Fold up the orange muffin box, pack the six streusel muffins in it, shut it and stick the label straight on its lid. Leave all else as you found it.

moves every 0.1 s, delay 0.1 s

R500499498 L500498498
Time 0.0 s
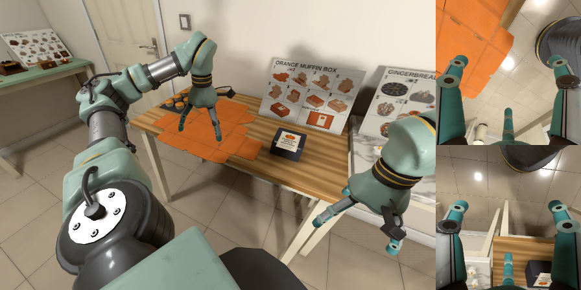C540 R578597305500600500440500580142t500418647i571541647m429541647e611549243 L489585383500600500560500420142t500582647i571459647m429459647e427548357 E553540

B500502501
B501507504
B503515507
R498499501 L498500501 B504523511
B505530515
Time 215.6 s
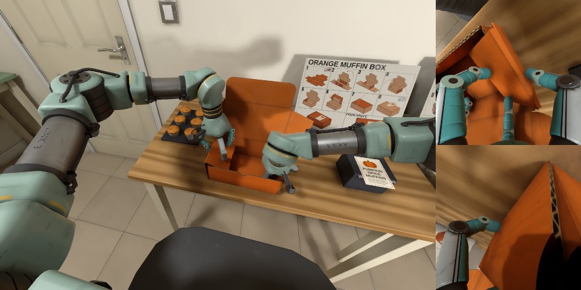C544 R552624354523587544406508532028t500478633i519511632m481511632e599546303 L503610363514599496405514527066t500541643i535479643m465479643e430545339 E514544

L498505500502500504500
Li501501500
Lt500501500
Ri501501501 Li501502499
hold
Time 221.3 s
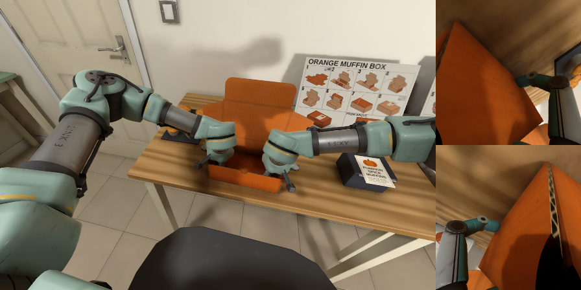C544 R552622354521588543405508531035t500475631i521512632m478513632e600545303 L502623368499587549406483528007t500521633i506498633m494498632e437545341 E514544

R501490498504498500500t500498501i507503501 L498489501501499493500t500503500i503498500m497498500
R501487498504497501500 L498486500501499492500t500504500i503498499m497498499
R501484497503496501500t500500501i499500500 L498484499500499492500t500510501i516490499m484490500
R500483497i497499500 L499483498499500493500i516490500m484489501
R500480496500498501500i496499500 L499481497499500495500t500504501
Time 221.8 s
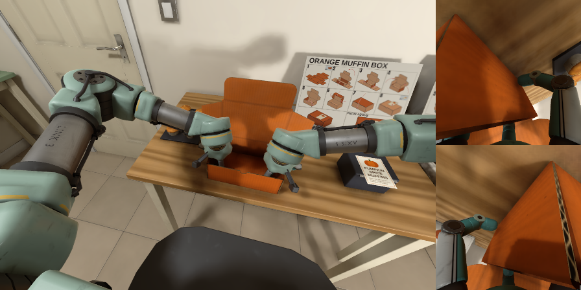C544 R552619352519587546404506529043t500472632i528515633m476514632e602543300 L501620367505587548404490527019t500527633i512494632m488495632e432544339 E514544

R500476496498499502500i497499500 L498476496498500497500t500497499
R500468494494500504500 L497469495493499499500i502499500
R500461492489500506500 L496461493488499500500e494473495
R501458490483500508500 L495457493481499502500e496472495
R504457488479499510500 L492456492477501502500e498473495
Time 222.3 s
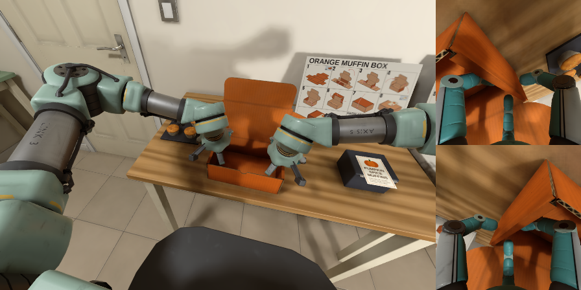C544 R552610351515589542404504527040t500472632i524514633m476514632e604537298 L500610366508590543404496527041t500529633i524486633m475486633e428540337 E514544

R517460482477493509500 L477459493475507504500
R532463475477486507500 L460462495476514506500
R546465468477480505500 L444465496477520508500
R551468463478478503500 L437467496479522508500
R544478459484482502500 L438476495485517506500
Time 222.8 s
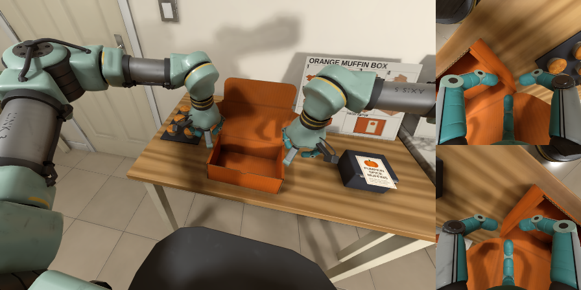C544 R561594342503599513401501513040t500472632i524514633m476514632e614527287 L487594363503599511408499540041t500528632i524486633m475486633e418528332 E514544

R532491455490488501500 L441487495
R522501455 L438496495
R516506458498496500500 L432501495499500501500
R510505470e515501481 L426502495
L424503495
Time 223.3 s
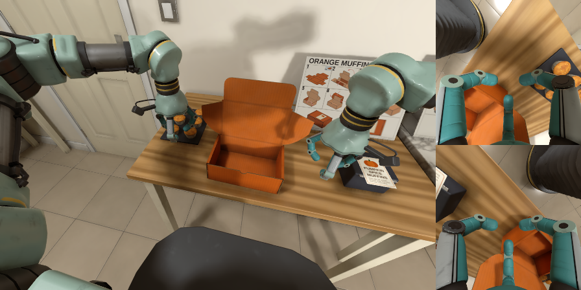C544 R573592325500600502400500499040t500472632i524514633m476514632e624527275 L462590362500600500414500551041t500528632i524486633m475486633e400527323 E514544

L425503494500499500500
L428503495500499500500
L437502495
L448501496500499501500e475504476
R501499498 L466500497500499501500e485502485
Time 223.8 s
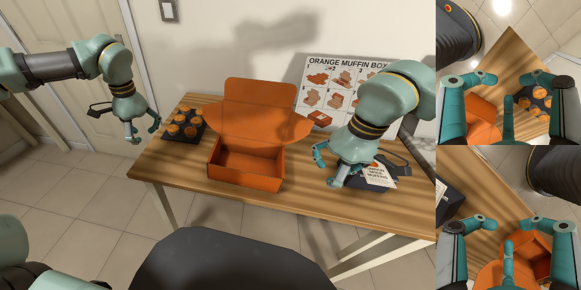C544 R574592323500600501400500498040t500472632i524514633m476514632e625526274 L435592360501600500413501549041t500528632i524486633m475486633e383531310 E514544

hold
L494499498
hold
hold
hold
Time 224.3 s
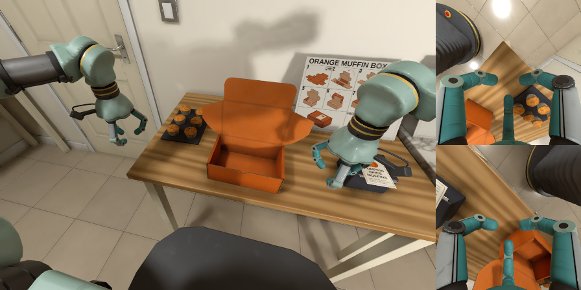C544 R574592323500600501400500498040t500472632i524514633m476514632e625526274 L428592360500600500413500549041t500528632i524486633m475486633e381531308 E514544

hold
hold
R501498498 L501498498
R501498497 L501497498
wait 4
B502500497
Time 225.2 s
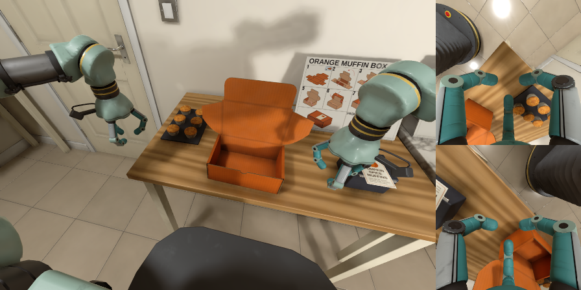C544 R574592322500600501400500498040t500472632i524514633m476514632e626526274 L428592360500600500413500549041t500528632i524486633m475486633e381531307 E514544

B509502487
L501499499 B522505469
B535507452
B543509441
B544509438
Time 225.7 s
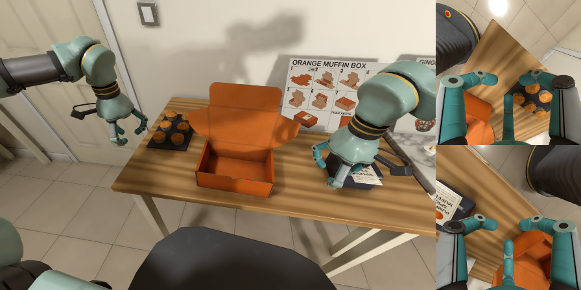C544 R574592323500600501400500498040t500472632i524514633m476514632e626526275 L429592361500600500413500549041t500528632i524486633m475486633e382531309 E514544

B540508443
B531506457
B517504476
hold
hold
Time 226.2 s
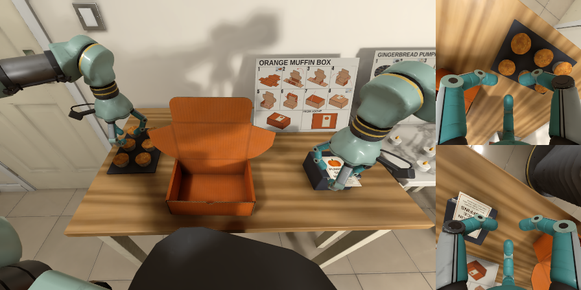C544 R574592321500600501400500498040t500472632i524514633m476514632e625525272 L428592359500600500413500549041t500528632i524486633m475486633e380531305 E514544

hold
hold
hold
hold
hold
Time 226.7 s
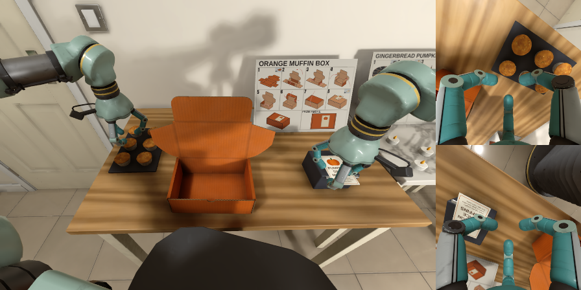C544 R574592322500600501400500498040t500472632i524514633m476514632e625526274 L429592360500600500413500549041t500528632i524486633m475486633e381531307 E514544

hold
hold
hold
hold
E503501
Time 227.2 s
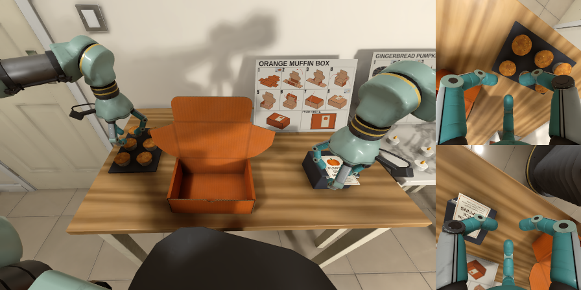C544 R574592322500600501400500498040t500472632i524514633m476514632e626526274 L429592360500600500413500549041t500528632i524486633m475486633e381531308 E514544

E518502
E540504
E556505
E552505
hold
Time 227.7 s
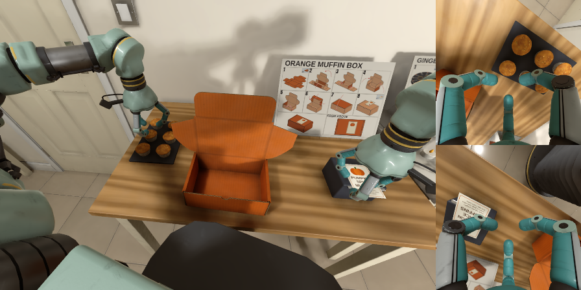C545 R589592308500600501401500516040t500472632i524514633m476514632e631525251 L453592371500600500423500564041t500528632i524486633m475486633e396531328 E524545

hold
hold
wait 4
Lt500502502i502499502m499499501
Lt500513510i512493510m489493509
Lt500530515i528483515m472484515
